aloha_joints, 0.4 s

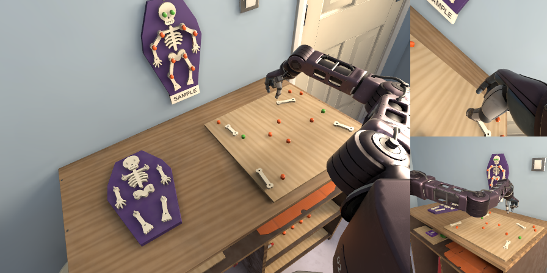R joints 111 130 -96 93 64 -64 20, 157 -675 94, 2 -2 -100, 55 -83 3, 21, tips 12 16 104, 13 62 105, 5 37 62, -9 34 56, -18 33 50. Torso joints 605. Base. Camera 270 109 640, 16 -70 -69, -99 -10 -13
[1.945, 2.276, -1.677, 1.622, 1.123, -1.122, 0.353, 0.26, 0.012, 0.016, 0.104, 0.013, 0.062, 0.105, 0.005, 0.037, 0.062, -0.009, 0.034, 0.056, -0.018, 0.033, 0.050, 0.605, 0.000, 0.000, 0.000]

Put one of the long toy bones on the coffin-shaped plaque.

[1.965, 2.273, -1.738, 1.429, 0.958, -1.112, 0.594, 0.26, 0.013, 0.016, 0.104, 0.013, 0.062, 0.105, 0.005, 0.037, 0.063, -0.009, 0.033, 0.055, -0.018, 0.033, 0.051, 0.604, 0.000, 0.000, 0.000]
